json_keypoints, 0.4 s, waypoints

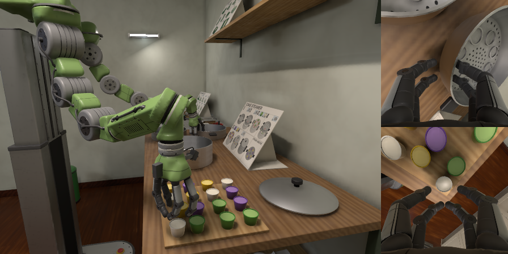R 407 -553 928, 0 0 -100, 61 -79 0, 50, tips 18 -33 147, 18 33 147, -18 8 147, -18 -8 147. L 680 357 880, 29 29 -91, 66 63 41, 30, tips 18 23 146, 18 -22 146, -18 -22 146, -18 23 146. Base. Camera 364 -1035 1242, 18 96 -21, 98 -19 -2
{"right": {"points": [407.4, -552.9, 1047.5, 385.7, -525.4, 927.5, 428.6, -580.9, 927.5], "thumb": [18.4, -33.1, 147.0], "index": [18.4, 33.1, 146.8], "middle": [-18.4, 8.3, 146.9], "ring": [-18.4, -8.3, 146.9]}, "left": {"points": [644.8, 322.4, 989.6, 696.4, 373.1, 890.7, 663.9, 341.9, 870.2], "thumb": [18.4, 23.1, 146.3], "index": [18.4, -22.5, 146.4], "middle": [-18.4, -22.5, 146.4], "ring": [-18.4, 22.5, 146.4]}, "base": [0.0, 0.0, 0.000]}

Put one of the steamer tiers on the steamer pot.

{"right": {"points": [407.6, -553.1, 1047.3, 386.0, -525.6, 927.3, 428.7, -580.9, 927.3], "thumb": [18.4, -32.9, 147.0], "index": [18.4, 33.6, 147.0], "middle": [-18.4, 8.0, 146.8], "ring": [-18.4, -8.0, 146.8]}, "left": {"points": [644.8, 322.5, 989.5, 693.3, 370.0, 888.5, 667.3, 345.1, 872.2], "thumb": [18.4, 17.9, 146.3], "index": [18.4, -17.5, 146.4], "middle": [-18.4, -17.5, 146.4], "ring": [-18.4, 17.5, 146.4]}, "base": [0.1, -0.1, 0.000]}
